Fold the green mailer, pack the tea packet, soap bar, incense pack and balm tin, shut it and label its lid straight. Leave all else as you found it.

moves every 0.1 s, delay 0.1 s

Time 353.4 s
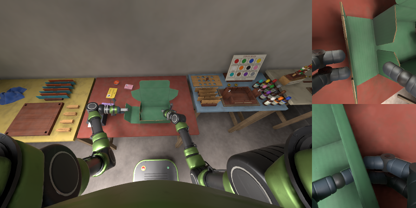C558 R534716367516578560597499477004t500488627i512507629m488511629e561655246 L449694357555576533583448481043t500533629i512468630m488476628e440653265

L542467500m500499501
L545472500500500499500m500497501
L548478500m500496501
L550484501m500495501
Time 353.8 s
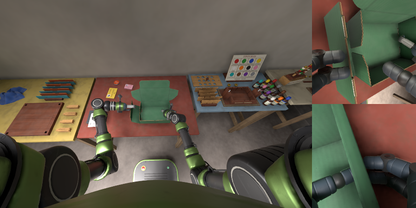C558 R534716367516578560597499477003t500488627i512507629m488511629e561655246 L463684357556576532583447481044t500533629i512468630m488475629e444654262

L552491501500499500500m500495502
L553499501500498504500m500496502
L552505501500496508500m500496502
L551513501500495511500
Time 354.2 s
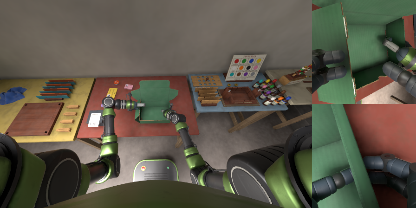C558 R534716367516578560597499477003t500488627i512507629m488511629e561655247 L481681358553578533585450482047t500533629i512468630m488470630e448655258

L544515501500495511500t500502503i500498503m500495504
L515502501503498506500m500495504
L483487500505500501500t500503505i500496505m500493506
L457479501506501497500t500502503m500494505
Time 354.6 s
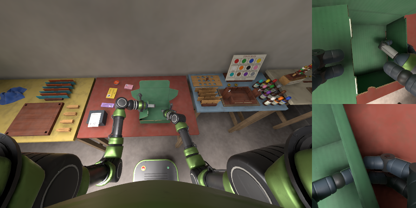C558 R534716367516578560597499477003t500488627i512506629m488511629e561656247 L491684359543583536590459485052t500535632i512467633m488466634e450655256

L446481501507502495500t500503504i500497504m500494506
L441488501507502496500m500496504
L440495501507502497500t500503503i500498503m500497504
L440504502506501498500m500500502
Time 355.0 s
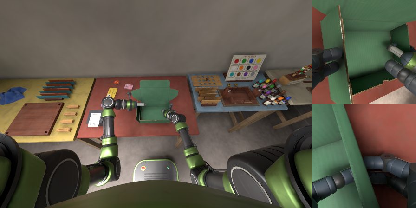C558 R534716367516578560597499476003t500488627i512507629m488511629e561655247 L471678359548577542588457480061t500538636i512462638m488458640e448655256

L440510503506501499500m500503499
L440512505505500500500m500504498
L441513506505500501500
L443514507504500501500m500502499
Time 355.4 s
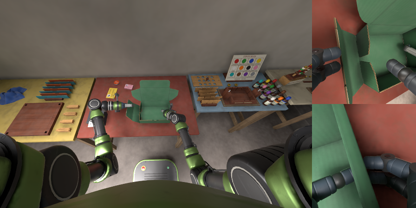C558 R534716367516578560597499476003t500488627i512507629m488511629e561655246 L453682361549574546587457476061t500540637i512462639m488461640e445654259

L446518507503500501500
L459530505
L474541503
L488534500
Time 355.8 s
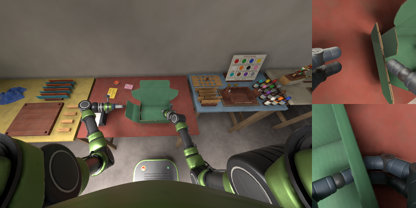C558 R534716367516578560597499476003t500488627i512507629m488511629e561655246 L437689363549572548587458475061t500540637i512462639m488462639e439653266

L496519499
hold
hold
hold
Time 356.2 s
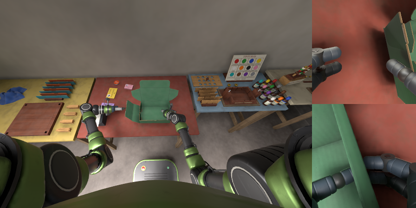C558 R534716367516578560597499476003t500488627i512507629m488511629e561655246 L435696363549573548587458475061t500540637i512462639m488462639e437652268

L515497503500501500500
L530494506t500500501i500500501m500499501
L541490506
L544486503500500501500
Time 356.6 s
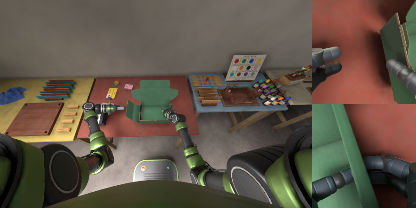C558 R534716367516578560597498476003t500488627i512507629m488511629e561655246 L440695365549573548587458474061t500540638i512462639m488461639e438652267

L545484500499500502500
L544484499499499502500t500501502i500499501m500499501
L545491498499498503500t500502502
L545498498499497504500t500503503i500498502m500499502
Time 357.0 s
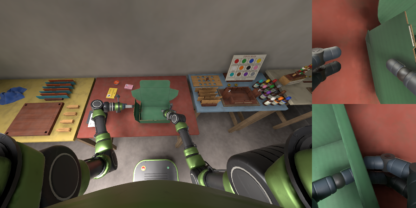C558 R534716367516578560597499476003t500488627i512507629m488511629e561655246 L455691365547575547588460475062t500540639i512461640m488460640e443654263

L546505498499497505500t500503503
L545509497499497505500t500505505i500497504m500497504
L541516497498496507500t500504505
L536523496497494509500t500505504i500498503m500498503
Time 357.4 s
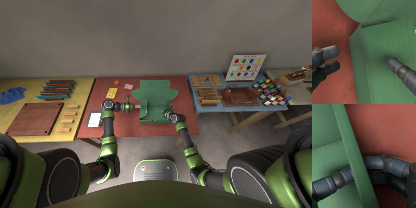C558 R534716367516578560597499476003t500488627i512507629m488511629e561656247 L470692365540578548591465479068t500543643i512458643m488458643e448655258

L526527496496494510500t500504503
L518528496495495509500t500498496i500503496m500504496
L509527498495496508500t500495500i500504500m500504500
L503527499495496508500t500486499i500510500m500510500
